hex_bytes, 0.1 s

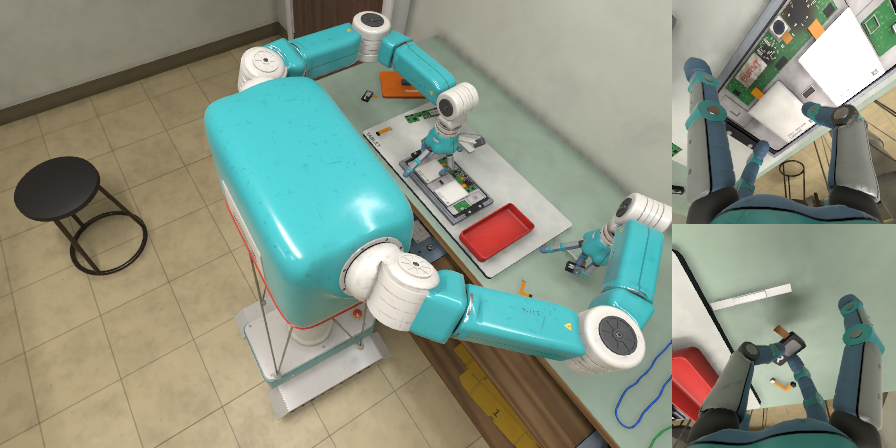R 593 827 402, -1 100 -1, -44 -1 -90, 10, tips 0 -8 122, 76 0 121, 0 15 125, -85 0 118. L 288 825 700, -1 100 1, 52 1 -85, 55, tips 0 34 123, 90 0 114, 0 -34 123, -96 0 108. Base. Camera 889, 2 85 52, 100 -3 0

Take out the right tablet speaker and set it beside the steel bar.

81D7FD8907FB7F1819FFF8008008008008008008008008008008008008008008008008008008FF800800800800800800800800800800800800800800800
